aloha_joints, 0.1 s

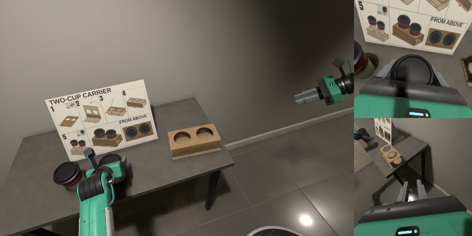R joints 19 60 -6 135 -108 69 7, 508 -258 221, 59 52 -62, 65 -76 -1, 22. L joints 39 61 -36 84 -107 43 -7, 733 499 89, 74 -21 -63, -27 -96 1, 92. Torso joints 595. Base. Camera 278 420 689, 63 -32 -71, -50 -86 -6
[0.675, 1.069, -0.628, 1.466, -1.867, 0.752, -0.118, 0.84, 0.324, 1.042, -0.103, 2.357, -1.883, 1.197, 0.130, 0.20, 0.595, 0.000, 0.000, 0.000]

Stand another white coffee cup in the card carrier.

[0.684, 1.075, -0.625, 1.473, -1.865, 0.764, -0.112, 0.78, 0.322, 1.042, -0.101, 2.357, -1.883, 1.196, 0.129, 0.20, 0.595, 0.000, 0.000, 0.000]
